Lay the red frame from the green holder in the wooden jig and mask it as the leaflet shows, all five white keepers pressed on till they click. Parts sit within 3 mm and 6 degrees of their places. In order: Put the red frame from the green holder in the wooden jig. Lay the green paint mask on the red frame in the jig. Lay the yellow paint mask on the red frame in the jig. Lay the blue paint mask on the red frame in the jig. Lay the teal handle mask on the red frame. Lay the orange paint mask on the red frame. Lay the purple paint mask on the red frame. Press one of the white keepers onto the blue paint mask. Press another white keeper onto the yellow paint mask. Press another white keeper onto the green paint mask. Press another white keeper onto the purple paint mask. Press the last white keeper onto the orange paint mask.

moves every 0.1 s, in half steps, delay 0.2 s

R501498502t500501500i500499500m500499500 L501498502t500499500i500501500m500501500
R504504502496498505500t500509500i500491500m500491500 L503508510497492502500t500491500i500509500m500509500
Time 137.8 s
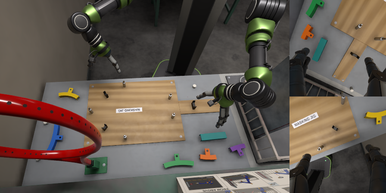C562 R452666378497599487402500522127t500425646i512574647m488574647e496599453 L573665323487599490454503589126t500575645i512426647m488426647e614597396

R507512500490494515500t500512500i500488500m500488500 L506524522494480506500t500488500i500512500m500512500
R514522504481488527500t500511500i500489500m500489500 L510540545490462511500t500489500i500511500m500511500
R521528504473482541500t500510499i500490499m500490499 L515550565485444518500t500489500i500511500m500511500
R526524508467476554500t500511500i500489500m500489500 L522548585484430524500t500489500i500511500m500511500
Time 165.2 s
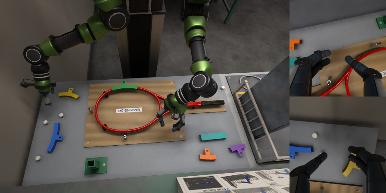C562 R386684351477597495479500598050t500466646i512533647m488533647e475604395 L528670307487589455404500527034t500526646i512475647m488475647e552608413

R511540531
R505522513
hold
R501502502500500500500
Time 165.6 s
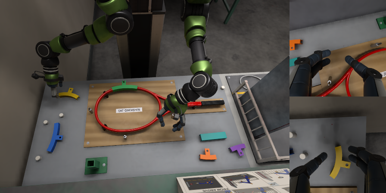C562 R389692360478597497487500599050t500466646i512533647m488533647e477603391 L529670307487588455404500526034t500526646i512475647m488475647e552608413

R501500502
hold
R501502502t500504500i500496500m500496500
R500518500t500505500i500495500m500495500
R500534500500498500500t500505500i500495500m500495500
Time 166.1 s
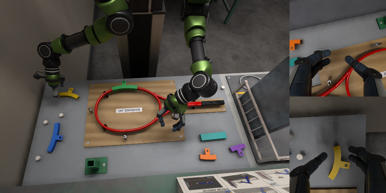C562 R389692361478597497487500599049t500467646i512532647m488532647e477603390 L528670307487588455404500526034t500526646i512475647m488475647e552608413

R500546500t500505500i500495500m500495500
R500550500t500505500i500495500m500495500
R500546500t500505500i500495500m500495500
R500538500t500505500i500495500m500495500
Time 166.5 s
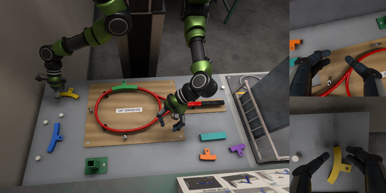C562 R389698361478598497487500599036t500473646i512526647m488526647e474604390 L528670307487588455404500526034t500526646i512475647m488475647e552608413

R501524502t500505500i500495500m500495500
Rt500505500i500495500m500495500
Rt500505500i500495500m500496500 L501500502
Rt500505500i500495500m500496500
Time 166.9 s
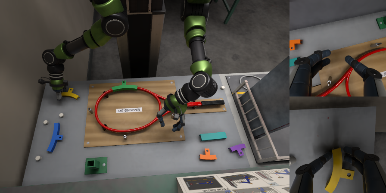C562 R389703361478597498487499599025t500479646i512520647m488521646e472605390 L528670307487588455404500526034t500526646i512475647m488475647e552608413

R502506499497500499500t500505500i500495500m500496500
Rt500505500i500495500
Rt500500499i500500499
Rt500499499i500500499m500496500
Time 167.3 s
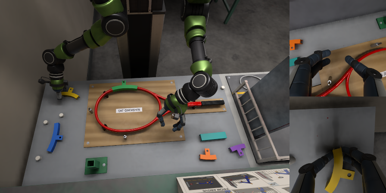C562 R389703361478597497486500599018t500484646i512517647m488520646e472605390 L529670307487588455404500527034t500526646i512475647m488475647e552608413

Rt500505498i500496498m500499500
Rt500509498i500493499m500497500
Rt500511497i500491498m500495499
Rt500509497
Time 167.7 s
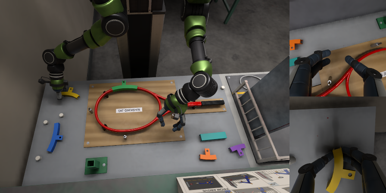C562 R389703361478597497486500599017t500485645i512517647m488519646e472605390 L529670307487588455404500526034t500526646i512475647m488475647e552608413

R502502499i500490497
R499482498
R498456492497498499500
R490424467500488500500
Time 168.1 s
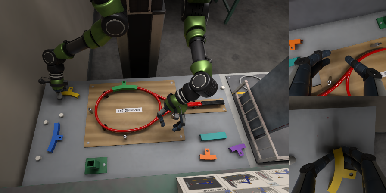C562 R389702361478597497486500599016t500486645i512517647m488519646e472605390 L529670307487588455404500526034t500526646i512475647m488475647e552608413

R487404438502478499500t500505498i500493498m500496499
R488408400504466500500
R493424370504458500500t500506498i500492498m500495499
R507444350504456500500t500507497i500491497m500495498
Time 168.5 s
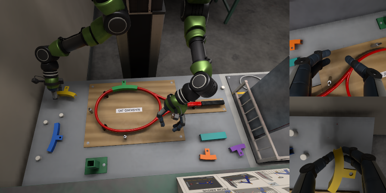C562 R387690353478598496477499597016t500485645i512517647m488519646e472604394 L529670307487588455404500526034t500526646i512475647m488475647e552608413

R520458340503454501500t500508497m500494498
R539468338500456500500
R555472340500456500500
R572476346500458500500
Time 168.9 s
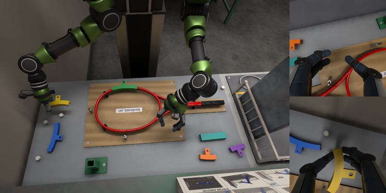C562 R389682328479598493454496589016t500485645i512516647m488518646e459607399 L528670307488588455404500526034t500526646i512475647m488475647e552608413

R588476353500458500500
R604476365500456500500
R619476379500454500500
R633476399501448502500
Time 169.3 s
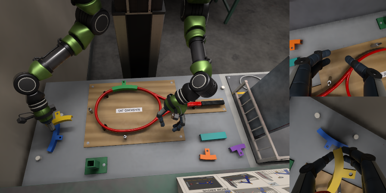C562 R401678305480597490435495576016t500485645i512516647m488518646e448609395 L528670307488588455404500526034t500526646i512475647m488475647e552608413

R645476422502440503500
R643482463503430505500
R632488508506420506500
R600496564506414503500
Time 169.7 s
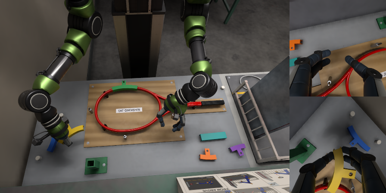C562 R423675290481597486415492553016t500485645i512516647m488518646e444610390 L528670307488589455404500526034t500526646i512475647m488475647e552608413

R566502609505412501500
R541510645505412497500
R533518659502414492500
R533534647499424487500
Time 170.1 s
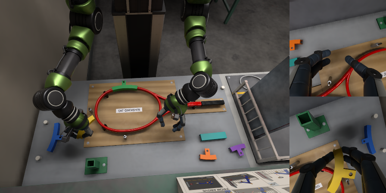C562 R436675303487597481401488509016t500485645i512516647m488518646e445609399 L529670307487588455404500526034t500526646i512475647m488475647e552608413

R534552626498438485500
R529560585499458487500
R519556552t500507498i500492497m500496498
R509540523t500505499i500493498m500497499
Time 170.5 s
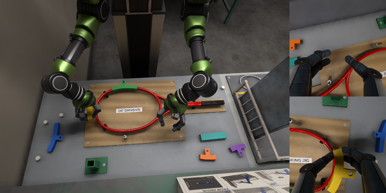C562 R441681324501597478404495473016t500485645i512516647m488518646e451606410 L529670307487588455404500526034t500526646i512475647m488475647e552608413

R503522510502496499500
R500508504t500506498
hold
hold
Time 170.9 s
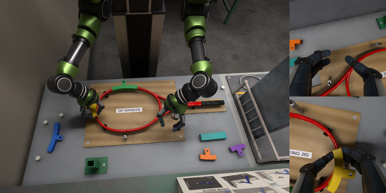C562 R442686326503598478405496468016t500485646i512516647m488519646e451606411 L529670307487588455404500526034t500526646i512475647m488475647e552608413

hold
R501512502502500499500
R503524501503502498500
R503532501
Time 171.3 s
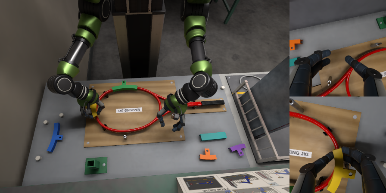C562 R442687326504598479405496468016t500485646i512516647m488519646e451606410 L529670307487588455404500526034t500526646i512475647m488475647e552608413

R503534501
R501532502
R500528500
R499520503
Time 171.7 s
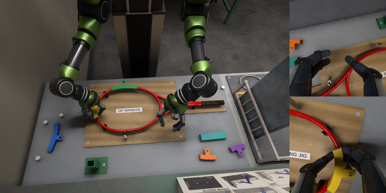C562 R443692326504598480405498469016t500485646i512516647m488519646e450607408 L529670307487588455404500526034t500526646i512475647m488475647e552608413

hold
hold
hold
R501504502t500505498i500494498
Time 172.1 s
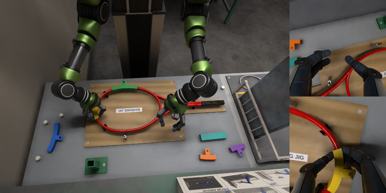C562 R443694326504598480405498469016t500485645i512516647m488519646e450607407 L529670307487588455404500526034t500526646i512475647m488475647e552608413

Rt500502500i500498500m500499500
Rt500499500i500501500m500501500
R501498502t500497500i500502500m500502500
R498480501t500496500i500503500m500504500
R494458497t500496500i500504500m500505500
R467448480t500487500i500511500m500512501
R440450461498496501500t500485499i500514499m500513500
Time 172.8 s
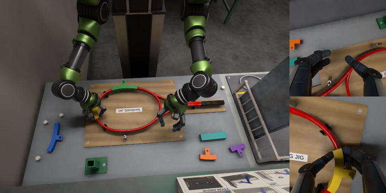C562 R443693326504598480405498469022t500482646i512519647m488522646e450607408 L529670307487588455404500526034t500526646i512475647m488475647e552608413

R425466451486482508500i500511499m500509500
R426482453474466515500t500494500m500503500
R439496464463448524500
R452500473459436529500
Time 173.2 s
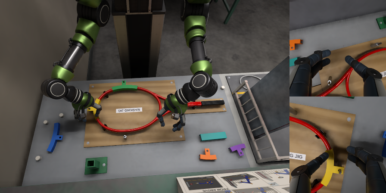C562 R434686321503597477407495464049t500467645i512532647m488534646e450608402 L529670307487588455404500526034t500526646i512475647m488475647e552608413

R461502481458430531500
R465502484460426530500
R468504484463424531500
R469504483467422531500
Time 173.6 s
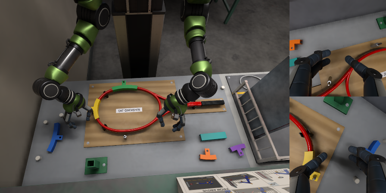C562 R426686315501590456426472440051t500466646i512533646m488533647e451608402 L528670307487588455404500526034t500526646i512475647m488475647e552608413

R469504483470420532500
R468504481473418530500
R469504483478416529500
R469504483482416529500
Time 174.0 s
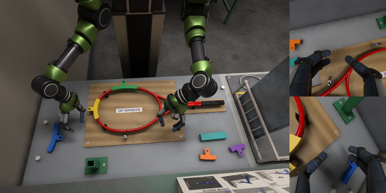C562 R421687312509581442462449423051t500466646i512533646m488533647e452608401 L529670307487588455404500526034t500526646i512475647m488475647e552608413

R469502483488416530500
R471502482489414529500
R471502482494414529500
R470502480498414529500
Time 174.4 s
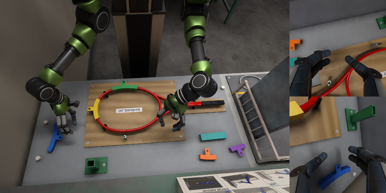C562 R417687309524578442508439421051t500466646i512533646m488533647e449609396 L529670307487588455404500526034t500526646i512475647m488475647e552608413

R469504479503414528500
R468502477505414527500
R468502477509414527500
R468502477512414528500
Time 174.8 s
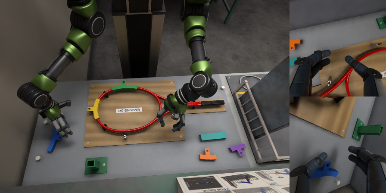C562 R412688306537582456552442437051t500466646i512533646m488533647e444610389 L528670307487588455404500526034t500526646i512475647m488475647e552608413

R467502475516416528500
R462502471518420527500
R442504457515438521500
R425508447510460513500
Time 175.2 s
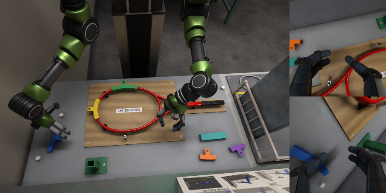C562 R407689302540590480583456466051t500466646i512533646m488533647e439609380 L528670307488588455404500526034t500526646i512475647m488475647e552608413

R420508447504480507500
R430508455
R456504472
hold
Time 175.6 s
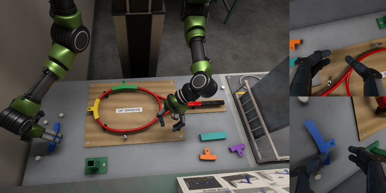C562 R396691295536593494592463484051t500466646i512533646m488533647e431607366 L528670307487588455404500526034t500526646i512475647m488475647e552608413

R494498497
hold
hold
hold
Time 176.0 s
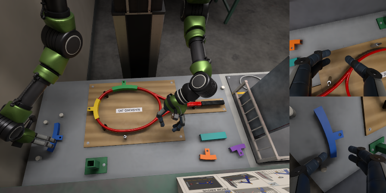C562 R392691292536593494592464484051t500466646i512533646m488533647e429606364 L528670307488588455404500526034t500526646i512475647m488475647e552608413

R503516501501498502500t500504500i500496500m500496500
R503534501t500505500i500495500m500495500
R503546501t500505500m500495500
R503548501t500505500i500495500m500495500
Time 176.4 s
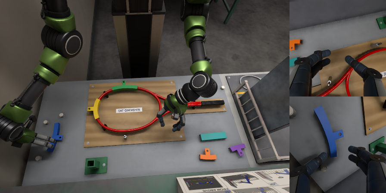C562 R392692292535593494592464485047t500468646i512532647m488531647e429606363 L528670307488588455404500526034t500526646i512475647m488475647e552608413

R503542501t500505500i500495500m500495500
R501534502t500506500i500495500m500495500
R502522503t500506500i500495500m500495500
R502512503t500506500i500495500m500495500
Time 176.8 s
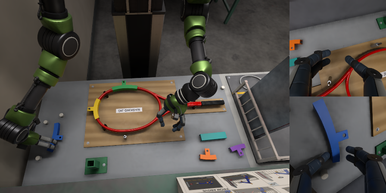C562 R392700291535593494592464485035t500474646i512526646m488526647e427605360 L528670307488588455404500526034t500526646i512475647m488475647e552608413

Rt500505500i500495500m500495500
Rt500505500i500495500m500495500
Rt500504500i500495500m500495500
Rt500499500i500495500m500499500
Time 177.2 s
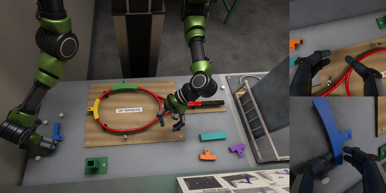C562 R392702292535594494592465485022t500482645i512520646m488520647e427605359 L528670307488588455404500526034t500526646i512475647m488475647e552608413

Rt500502499i500498499m500498499
Rt500505498i500496498m500495498
Rt500509497i500495498m500493498
hold
hold
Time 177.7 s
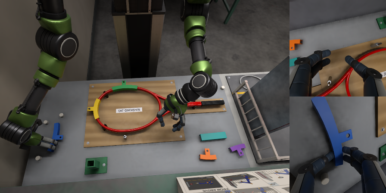C562 R392702292535594494592465485018t500484645i512518646m488518646e427605359 L528670307488588455404500526034t500526646i512475647m488475647e552608413

R501476502i500494498
R505450504499506498500t500507498m500493498
R523418507491522493500
R549398516486544488500
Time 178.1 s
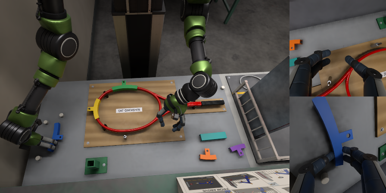C562 R392699291535593494592464484017t500484645i512518646m488518647e428605360 L528670307488588455404500526034t500526646i512475647m488475647e552608413

R581398524484562484500
R611412532483574480500
R632436536488582479500
R642456537491586477500
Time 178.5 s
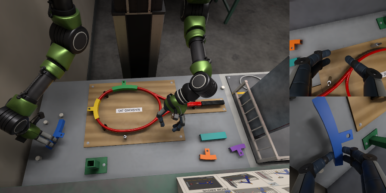C562 R402685294537590476582456463017t500484645i512518646m488518646e436609375 L528670307488588455404500526034t500526646i512475647m488475647e552608413

R647472537498586480500
R650482538503588482500
R652490538510588485500
R655498539515586489500
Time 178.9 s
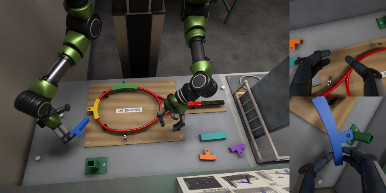C562 R425679298530585457552448432017t500484645i512518646m488518646e444610391 L529670307488588455404500526034t500526646i512475647m488475647e552608413

R658508540520584495500
R660516540526578501500
R656522541526570505500
R644526536526558508500
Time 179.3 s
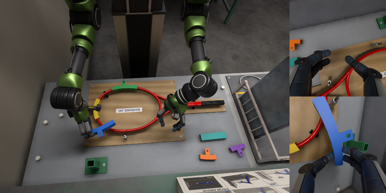C562 R449679304511589455514454412017t500484645i512518646m488518646e442609398 L529670307488588455404500526034t500526646i512475647m488475647e552608413

R610530530519540505500
R575532521511524503500
R540526513
hold
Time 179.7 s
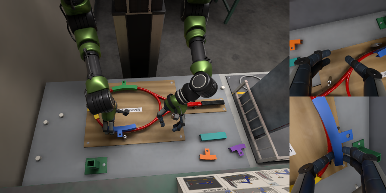C562 R468684308497593464491464407017t500484645i512518646m488518646e440609392 L529670307488588455404500526034t500526646i512475647m488475647e552608413

R506506503502500499500
hold
hold
R501498502
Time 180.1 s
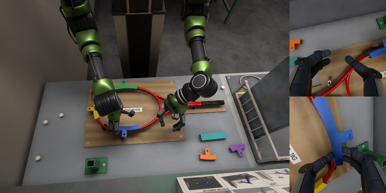C562 R470686309496594465490465407017t500484645i512518646m488518646e440610391 L529670307487588455404500526034t500526646i512475647m488475647e552608413

R501500502502500499500
R499504503505500497500
R497508502510500497500
R497516502510498497500
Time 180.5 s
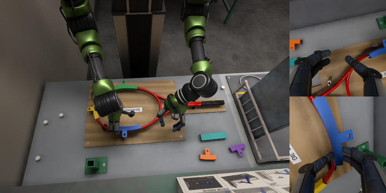C562 R470686309497594466490466407017t500484645i512518646m488518646e441610390 L529670307487588455404500526034t500526646i512475647m488475647e552608413

R498522501
R500526500
R499526503
R499526503
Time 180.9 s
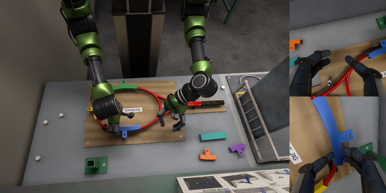C562 R470689309498595470490470405017t500484645i512518646m488518646e442610388 L529670307487588455404500526034t500526646i512475647m488475647e552608413

R499524503
hold
hold
R501502502
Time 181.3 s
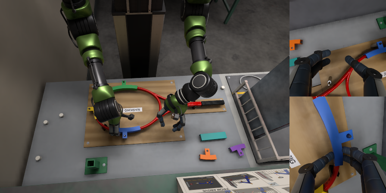C562 R470693309498595470490470405017t500484645i512518646m488517646e442610387 L529670307487588455404500526034t500526646i512475647m488475647e552608413

hold
hold
R499500503
hold
hold
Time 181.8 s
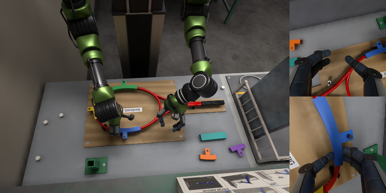C562 R470694309499595470490470405017t500484645i512518646m488517646e442610387 L529670307487588455404500526034t500526646i512475647m488475647e552608413

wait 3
R499500503t500504498i500498499m500497499 L524506502497506490500t500508500i500492500m500492500
R499502503t500499500i500499500m500499500 L551516500494516478500t500514500i500486500m500486500
R499500503t500498500i500501500m500501500 L586526501491530461500
R499496503t500497500i500503500m500503500 L610534498492542447500
R499480503t500496500i500504500m500504500 L626540498496552438500
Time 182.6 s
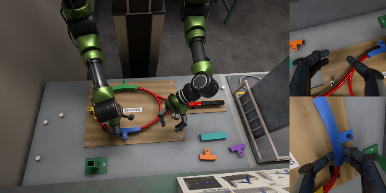C562 R470694309499595470490470405019t500483645i512519646m488518647e442610387 L533671307491588454405506531052t500535646i512466647m488466647e551608412

R499460503t500493500i500507500m500506500 L632542499504560435500
R499436503t500494500i500505500 L634542500514564436500
R499420503t500495500i500502500m500503500 L635542497522568438500
R499420503 L640542497532568444500
